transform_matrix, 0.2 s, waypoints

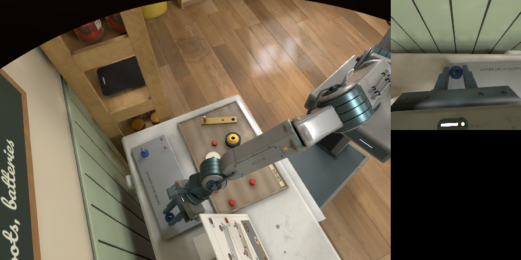R 855 -126 79, 67 -17 -72, -24 -97 0, 29. Base. Camera 869 106 919, -28 -42 -86, -75 66 -8
matrix: 0.701 -0.235 0.673 0.855 -0.167 -0.972 -0.166 -0.126 0.693 0.004 -0.721 0.079; gripper: 0.029
base: 0.000 0.000 0.000

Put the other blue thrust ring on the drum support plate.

matrix: 0.701 -0.235 0.673 0.854 -0.166 -0.972 -0.167 -0.126 0.693 0.005 -0.721 0.074; gripper: 0.000
